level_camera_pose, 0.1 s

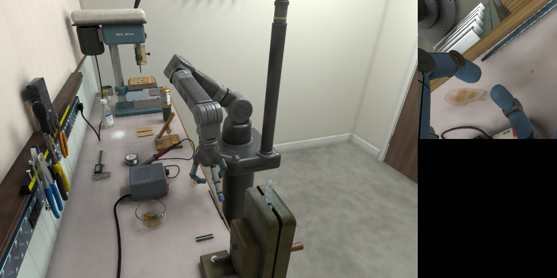R -7 582 760, 0 100 0, -93 0 -36, 19, tips 0 -19 133, 112 0 132, 0 16 133, -111 0 132. Camera 628, -1 48 88, 100 1 0
R498645440500600500407500464019t500500500i500500500m500500500r500500500

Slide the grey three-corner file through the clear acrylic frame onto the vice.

R499648440500600500407500464017t500500499i502500498m500499499r497500497
